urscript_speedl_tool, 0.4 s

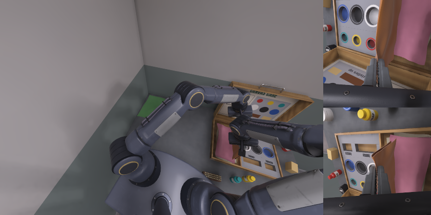R 435 599 163, 47 87 -16, -82 50 27, 3. L 490 601 326, 46 87 -16, -83 49 28, 2. Base. Head 26 54. Camera 775, 0 81 58, 100 0 0

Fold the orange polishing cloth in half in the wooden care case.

speedl(in_tool([-0.002, -0.032, 0.061, 0.06, 0.00, 0.00]), a=5) # right
rq_move(243) # right
speedl(in_tool([-0.001, -0.032, 0.059, 0.07, 0.00, 0.01]), a=5) # left
rq_move(255) # left
set_base([0.000, 0.000, 0.000])
set_head([0.00, 0.00])
